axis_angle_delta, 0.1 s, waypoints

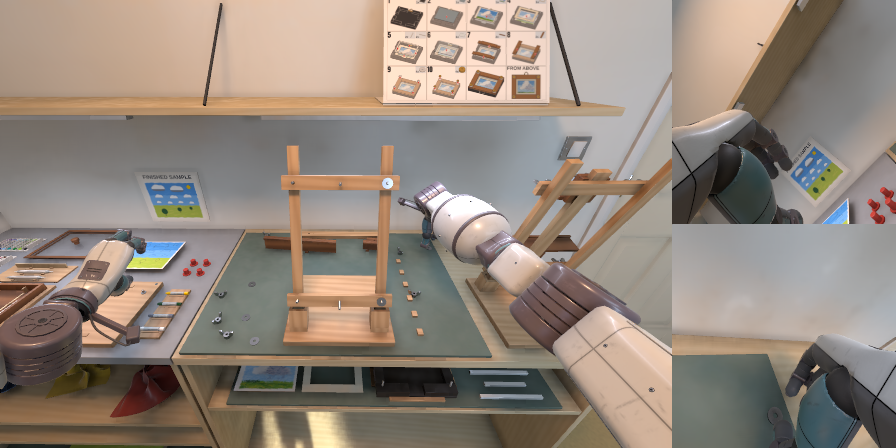R 1040 -347 885, 0 0 -100, 74 -68 0, 19, tips 24 30 133, 25 86 136, 9 54 93. L 706 474 1052, 72 37 -59, -65 8 -75, 50, tips 21 -23 153, 34 -93 155, 9 -93 154. Base. Head 0 30. Camera 217 0 1442, 87 0 -50, 0 -100 0

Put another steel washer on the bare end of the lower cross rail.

right position: 0.1 0.2 -2.0; rotation: -0.70 -0.71 0.02 0.4; gripper: 2.0; thumb: 0.0 0.0 0.0; index: 0.0 -0.1 0.0; middle: 0.0 0.0 0.0
left position: 0.1 0.0 0.0; gripper: 5.0; thumb: 0.0 0.0 0.0; middle: 0.0 -0.1 0.0
base: 0.0 0.0 0.0
head: -0.4 0.3
